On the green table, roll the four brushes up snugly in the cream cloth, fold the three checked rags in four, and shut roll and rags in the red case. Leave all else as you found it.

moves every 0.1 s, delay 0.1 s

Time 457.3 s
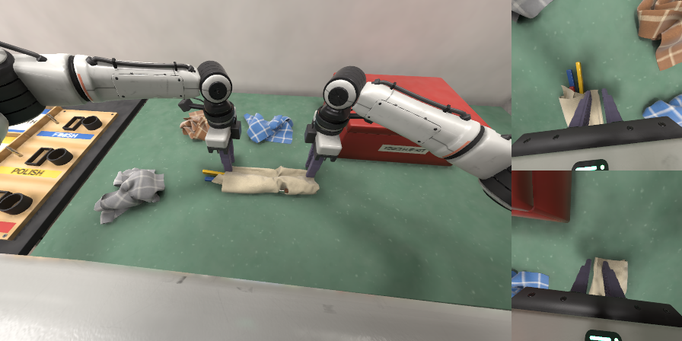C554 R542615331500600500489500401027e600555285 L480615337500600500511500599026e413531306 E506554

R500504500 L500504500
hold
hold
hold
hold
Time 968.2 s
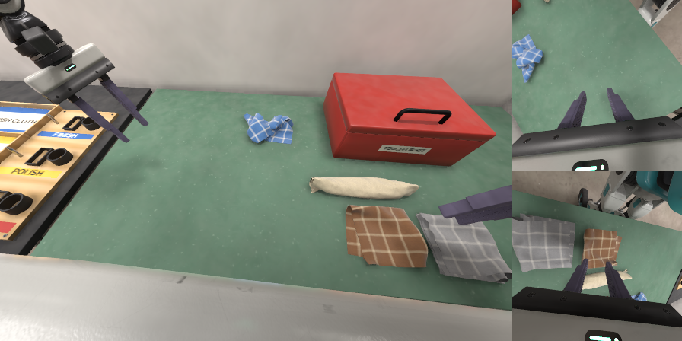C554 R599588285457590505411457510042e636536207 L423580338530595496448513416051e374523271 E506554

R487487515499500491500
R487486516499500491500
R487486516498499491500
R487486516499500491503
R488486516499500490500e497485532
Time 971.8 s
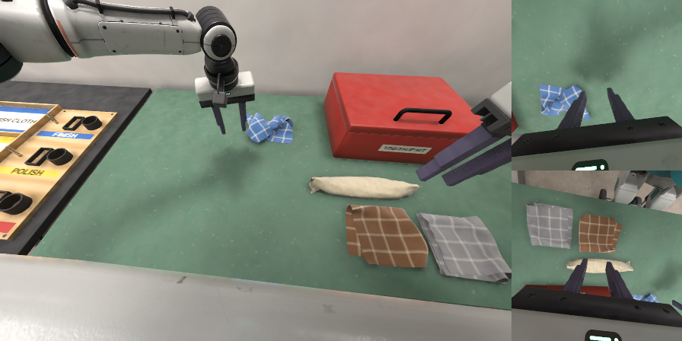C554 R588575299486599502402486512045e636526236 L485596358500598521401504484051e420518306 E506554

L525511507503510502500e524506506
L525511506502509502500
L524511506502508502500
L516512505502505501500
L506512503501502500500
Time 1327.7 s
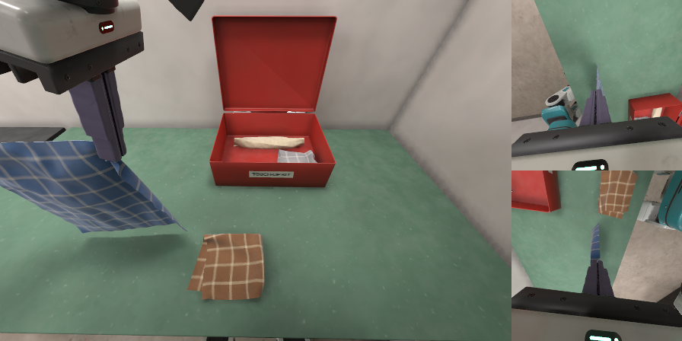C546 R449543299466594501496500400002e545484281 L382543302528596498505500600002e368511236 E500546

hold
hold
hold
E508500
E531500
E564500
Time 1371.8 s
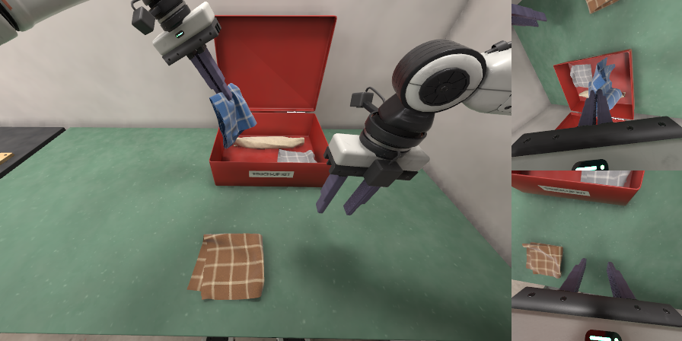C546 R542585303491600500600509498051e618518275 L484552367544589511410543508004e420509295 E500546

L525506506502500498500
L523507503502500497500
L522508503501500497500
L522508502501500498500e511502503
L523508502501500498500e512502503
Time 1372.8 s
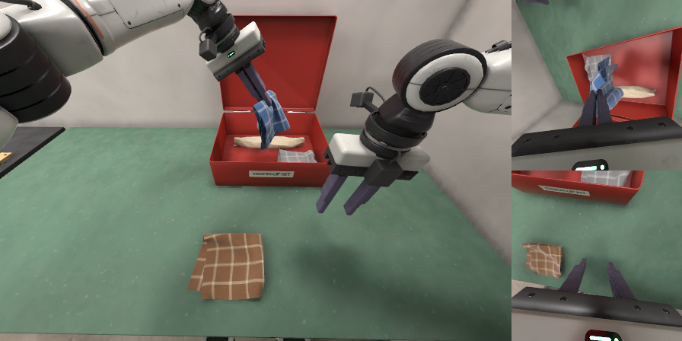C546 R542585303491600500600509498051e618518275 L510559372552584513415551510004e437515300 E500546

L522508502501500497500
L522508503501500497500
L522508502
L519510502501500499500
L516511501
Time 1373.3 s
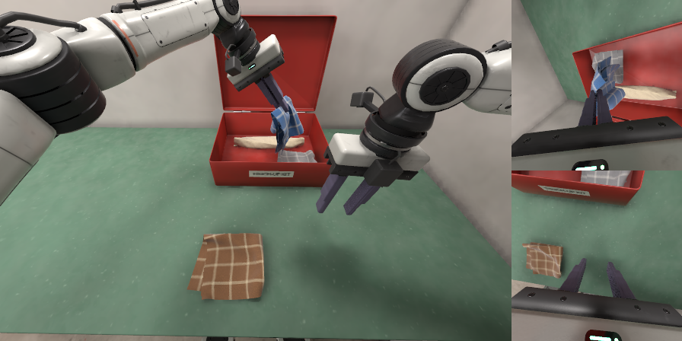C546 R542585303491600500600509498051e618518275 L522564373556582515417555512004e444519301 E500546

L513513500500500499500
L513513500
L514513500
L514513500
L514512500500500499500
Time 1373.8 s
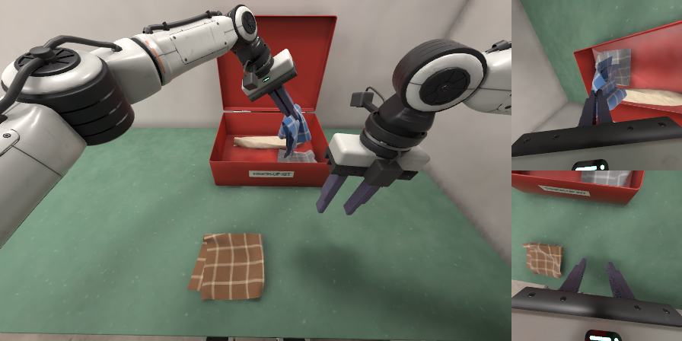C546 R542585303491600500600509498051e618518275 L530571373557581515418555512004e451524301 E500546

L513512500
L513513500
L513512500
L508508500
hold
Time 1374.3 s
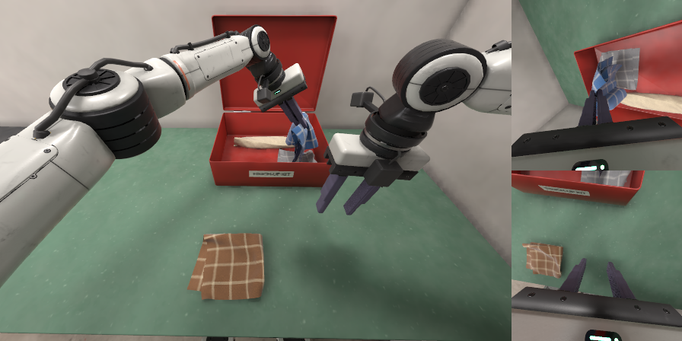C546 R542585303491600500600509498051e618518275 L538578373557581515418556512004e458528300 E500546

hold
hold
hold
hold
hold
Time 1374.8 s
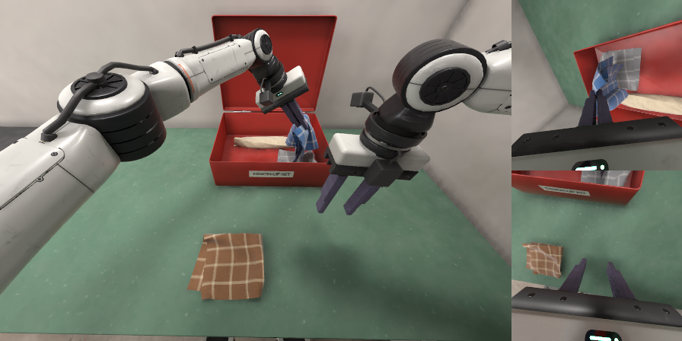C546 R542585303491600500600509498051e618518275 L538578373557581515418556512004e459529300 E500546

hold
hold
hold
hold
hold
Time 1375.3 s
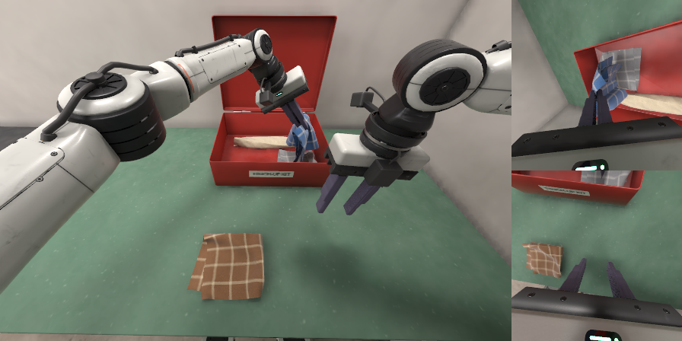C546 R542585303491600500600509498051e618518275 L538578373557581515418556512004e459529300 E500546

hold
hold
hold
hold
hold
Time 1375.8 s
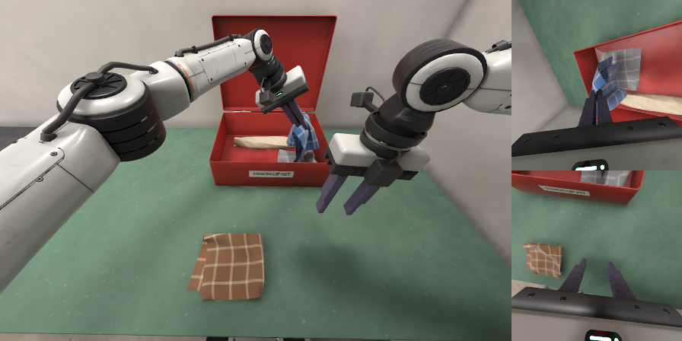C546 R542585303491600500600509498051e618518275 L538578373557581515418556512004e459529300 E500546

hold
hold
hold
hold
L498504500500501499500
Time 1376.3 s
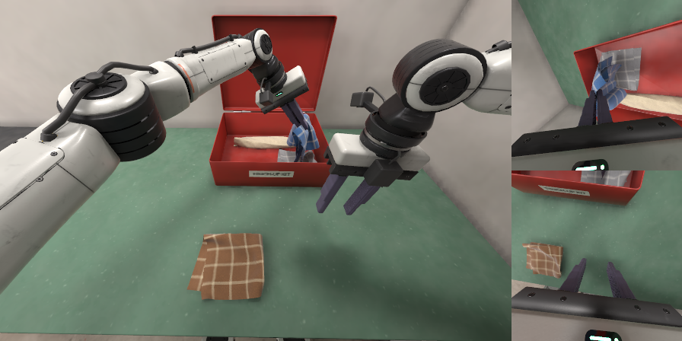C546 R542585303491600500600509498051e618518275 L538578373557581515418556512004e459529300 E500546

L497508500
L496510501
L496510500500500499500e491502503
L496510500e491501502
L495509500500501499500
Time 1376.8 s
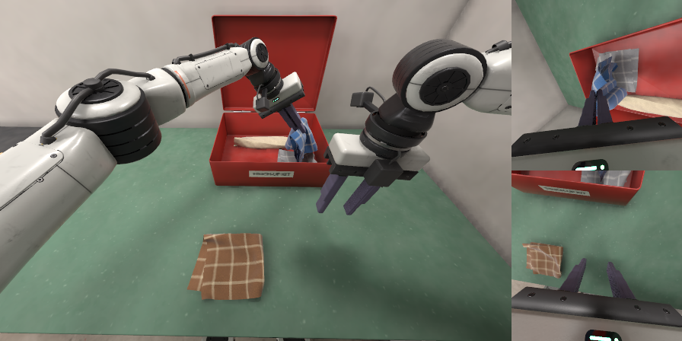C546 R542585303491600500600509498051e618518275 L537582373558580514419557513004e456531301 E500546

L493507500
L490505500499500499500
L489504501
L489504501
L489504500500500499500
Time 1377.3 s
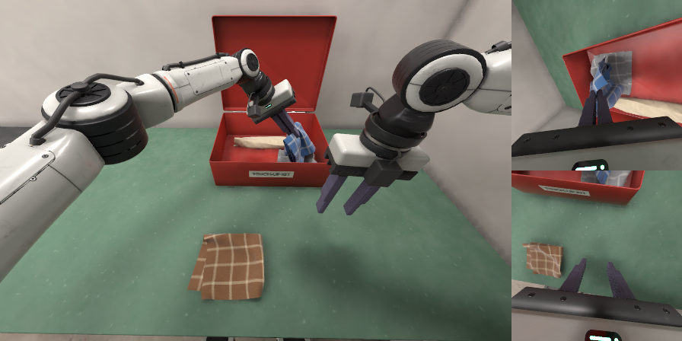C546 R542585303491600500600509498051e618518275 L532586374560579514420558513004e450532302 E500546

L488504500499501499500
L488504501
L489505501
L488505500
L487505500499500500500
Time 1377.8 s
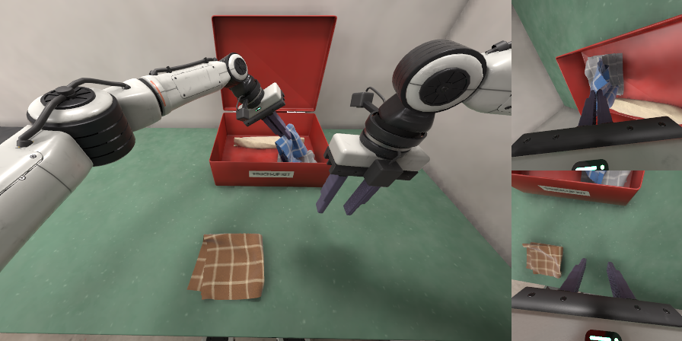C546 R542585303491600500600509498051e618518275 L526588374561579512420559513004e444534303 E500546

L486505501
L487506500
L487506500
L487505501499500500500
L487505501
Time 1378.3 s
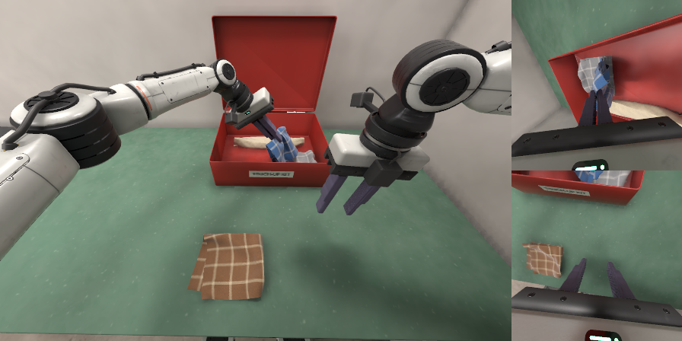C546 R542585303491600500600509498051e618518275 L519592374560579512420559512004e438535303 E500546

L487505500e490499499
Re500497499 L487506500499500501500
L487506501
L487508500499499502500
L487508501499499503500
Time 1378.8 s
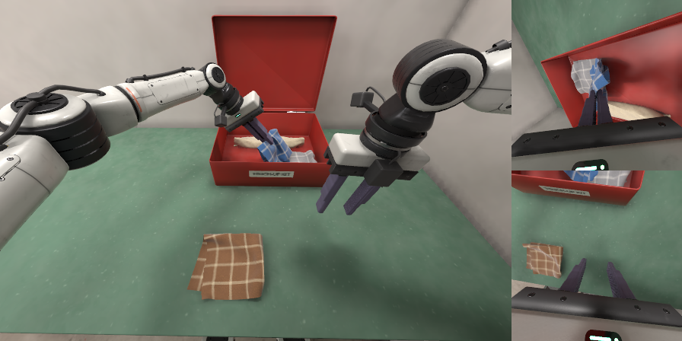C546 R542585303491600500600509498051e618517275 L512595375560579511420559511004e434536303 E500546

L488507501499500503500
L488507500499500502500
L487508500499500502500
L487508500499500502500
L487508501499499503500
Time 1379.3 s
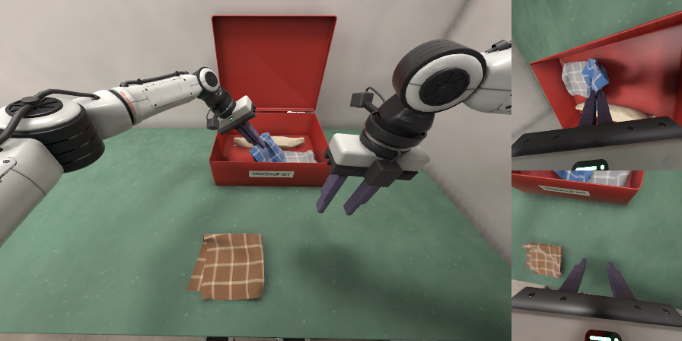C546 R542585303491600500600509498051e618517275 L505599375556582510417555510004e431537302 E500546

L487507501499499503500
L487508501499500504500
L487510500500500505500
L489510500500499505500
L488509500500499506500
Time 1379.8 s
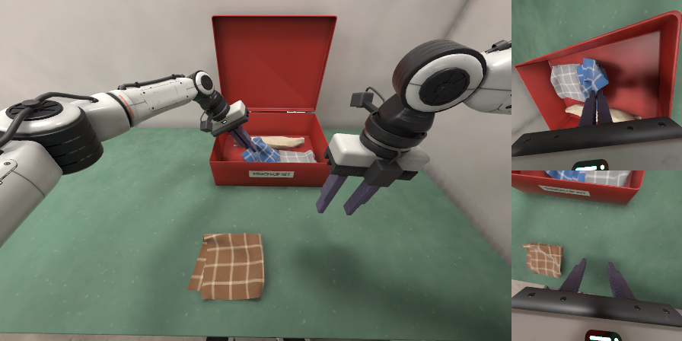C546 R542585303491600500600509498051e618517275 L498603375550586509414550508004e430538302 E500546

L487509500499499506500
L487509500499499506500
L487510500499500506500
L488509500500500506500
L490509500500499506500
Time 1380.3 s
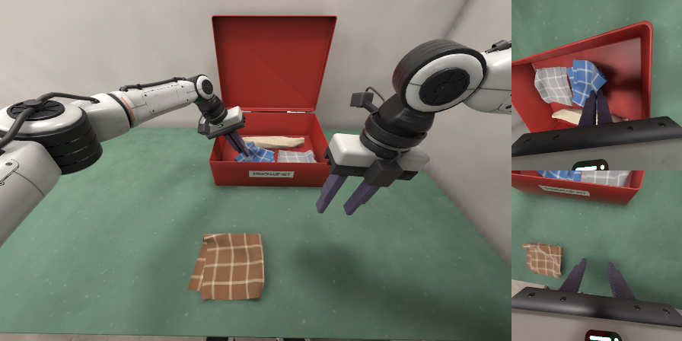C546 R542585303491600500600509498051e618517275 L491608375541591509409540507004e431538302 E500546

L491507501500499505500
L493507501499500505500
L492507500499500506500e509498501
L493507499499499506500e507497501
L493506500500499505500e506500501
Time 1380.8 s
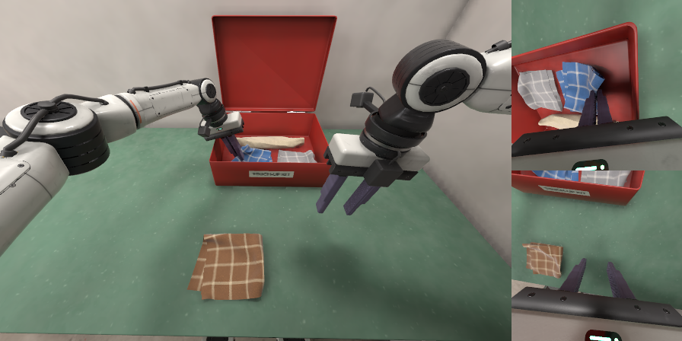C546 R542585303491600500600509498051e618517275 L486613375531595508405530506004e433538303 E500546

L495504500e503500501
Re500499500 L498501500500500501500
hold
hold
hold
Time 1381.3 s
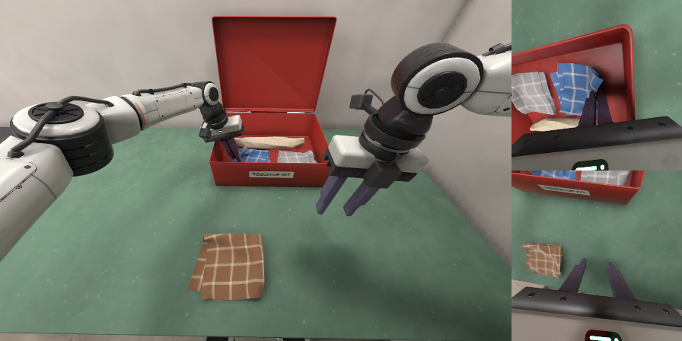C546 R543585303491600500600509498051e618517275 L484615375526596508404526505004e434538303 E500546

hold
hold
L505496500500500498500
L510492500500500496500e498495500
L511490500501500496500e498494500
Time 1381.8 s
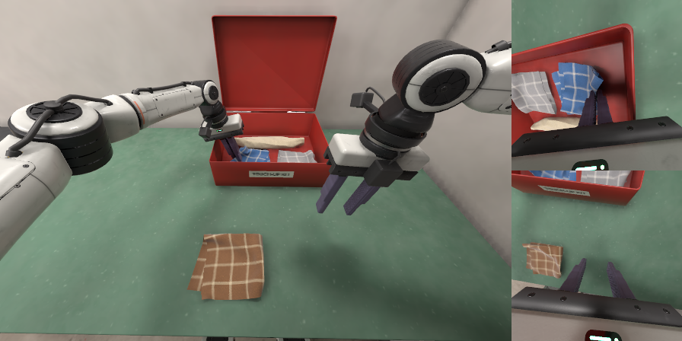C546 R542585303491600500600509498051e618517275 L485614375527596508404527505004e434538303 E500546

L510489499501500496500e496493500
L510489499500499495500
L510489500500499495500
L512488500501499495500
L514485499501499496500
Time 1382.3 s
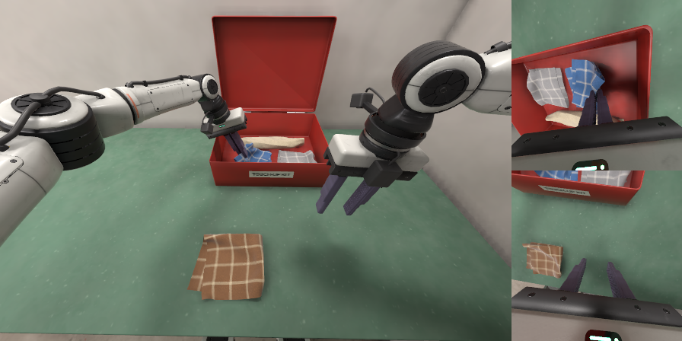C546 R542585303491600500600509498051e618517275 L490609375535593509406535504004e433535303 E500546

L514484498500499496500
L515484499500498496500
L515485499501498496500
L514485499501498496500
L513484500501498496500
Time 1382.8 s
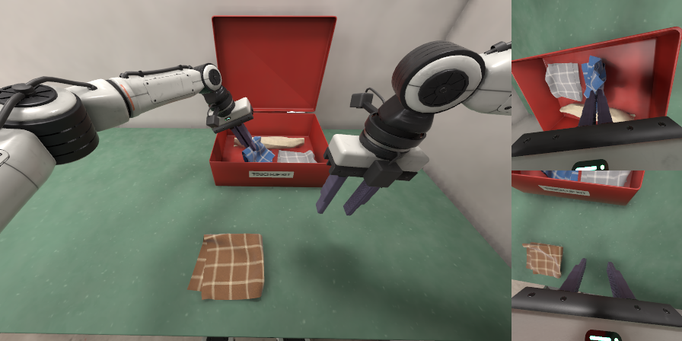C546 R542585303491600500600509498051e618517275 L498600374542590512409542502004e432532302 E500546

L514484500501498496500
L515485499501497496500
L516486498500496497500
L515486498500496498500
L516485499501496498500e503489498
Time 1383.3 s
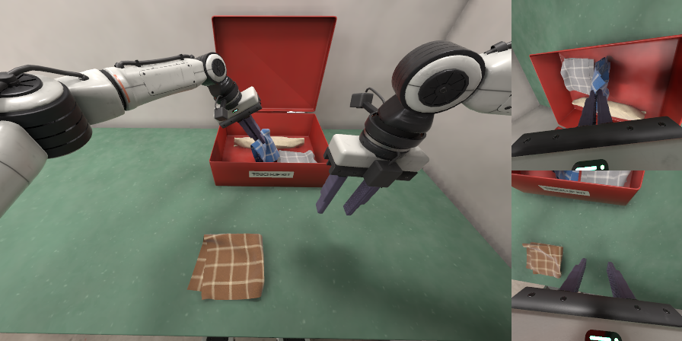C546 R542585303491600500600509498051e618517275 L506592374547587515412548498004e432529302 E500546

L516485499501496497500e504488499
L516486498501496497500e503490499
L515486498501496498500
L515487498501496498500
L516491499501496498500
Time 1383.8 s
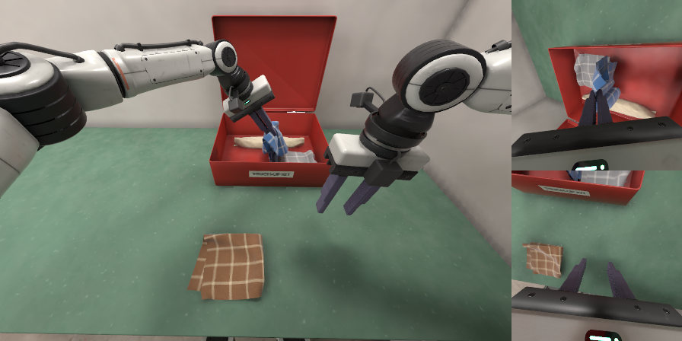C546 R542585303491600500600509498051e618517275 L515584373549585520415552492004e434523301 E500546

L516495499500496499500
L517496499500496499500
L517496499500496499500
L517496498500496500500
L517496499501496500500
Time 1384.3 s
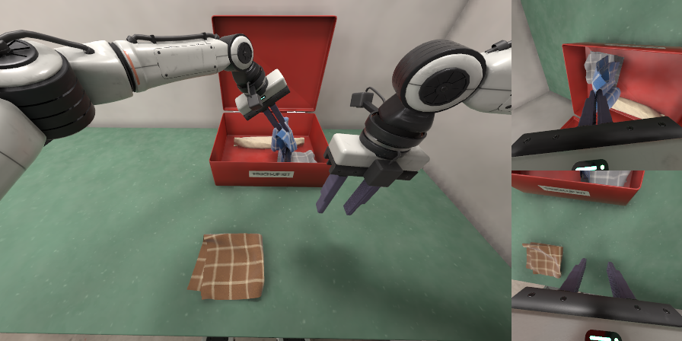C546 R542585303491600500600509498051e618517275 L524580372549583525417554486004e439521301 E500546

L517496499501496499500
L516496499500496499500
L515499499
L514502499500498500500
L512504499
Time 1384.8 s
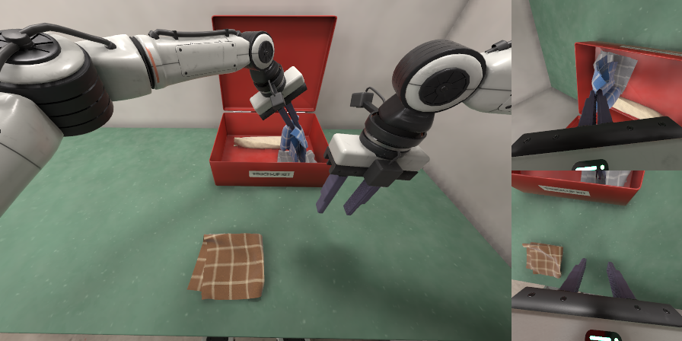C546 R542585303491600500600509498051e618517275 L533579372548583528418554480004e446520301 E500546

L512504499500499500500
L512504500500498500500e513500498
L512504500e513499497
L507502500e507500499
L502500500
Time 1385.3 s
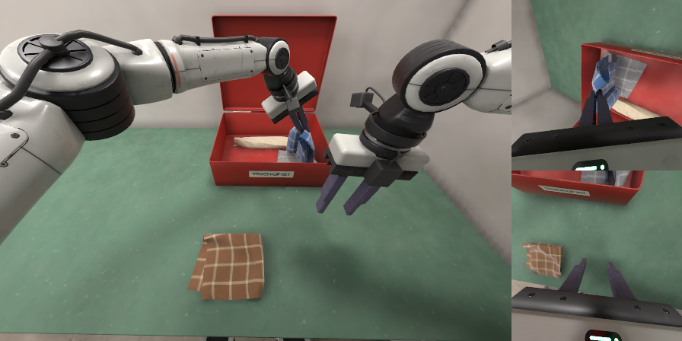C546 R542585303491600500600509498051e618517275 L539581371547583529419554478004e453521300 E500546

hold
hold
hold
hold
L500500500
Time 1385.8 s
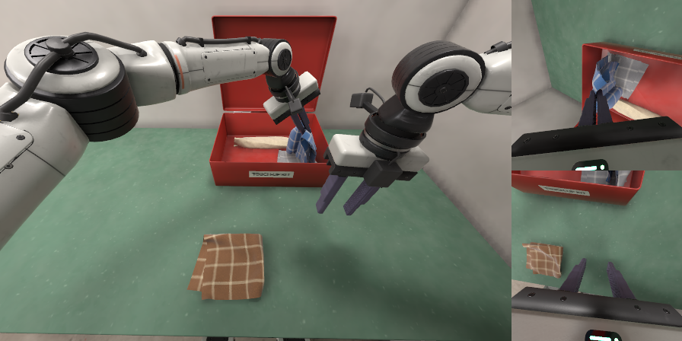C546 R542585303491600500600509498051e618517275 L540581372547583530419554478004e454521300 E500546

hold
hold
hold
hold
hold
